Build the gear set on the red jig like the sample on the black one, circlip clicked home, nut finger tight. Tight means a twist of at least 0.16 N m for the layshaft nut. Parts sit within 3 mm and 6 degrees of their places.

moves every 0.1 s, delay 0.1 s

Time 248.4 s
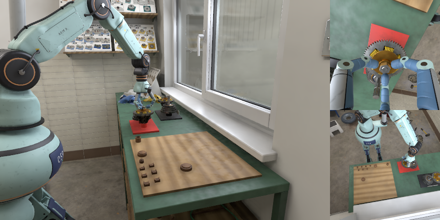C515 R468572531500600500403500477031t500476632i520512632m480512633e432454473

R500500500500448500500
R500500500500460500500
R500500500500475500500
R500500500500489500500
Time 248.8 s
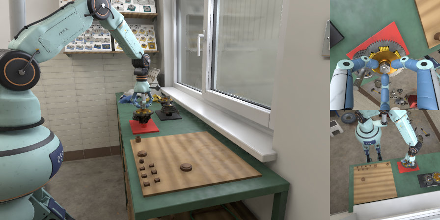C515 R468572531500600500433500426031t500476632i520512632m480512633e432455473

hold
hold
R500500500500500500500t500505500i496497500m504497500
R500501500
Rm504497500
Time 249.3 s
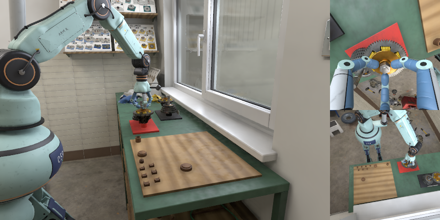C515 R468572531500600500435499424025t500480632i518510632m482510633e432455473

Rt500503501m504498500
Rt500498501i500501500m502499500
Rt500502498i495497497m505497497
Rt500505496i491495494m508495494
R500500500500504500500t500503498i493496497m506497496
R501499500500523500500t500503498i493496496m506496496
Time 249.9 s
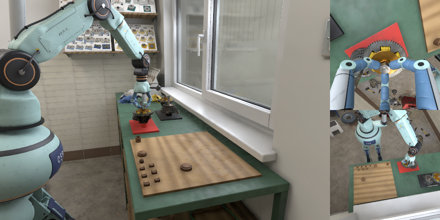C515 R468572530500600500433499426020t500481632i516509632m485509632e432455473

R501499500500543500500t500504497i492496495m507496495
R500500500500553500500t500505497i491495494m509495494
R500500500500555500500t500506496i490494493m510494493
R500499500500554500500t500507496i489494492m511494492
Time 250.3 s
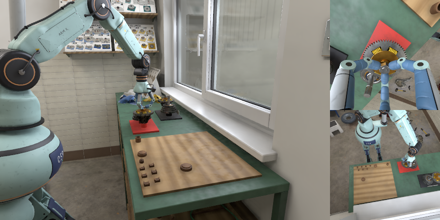C515 R468572530500600500401500489020t500481631i515509632m485508632e432455473

R500499500500555500500i488493492m512494492
R500499500500554500500
R500499500500555500500i489493492
R500499500500555501500
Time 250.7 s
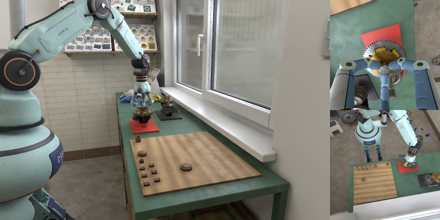C515 R468572531500600500425500566019t500481631i515509631m485508632e432454473

R500499500500555501500
R500499499500554500500
R500499499500555500500
R500499499500555501500
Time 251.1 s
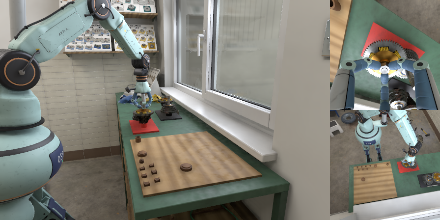C515 R468572531500600500497500600019t500481631i515509631m485508632e432455473

R500499499500556501500
R500500499500555500500
R499500500500554500500
R499499500500555500500
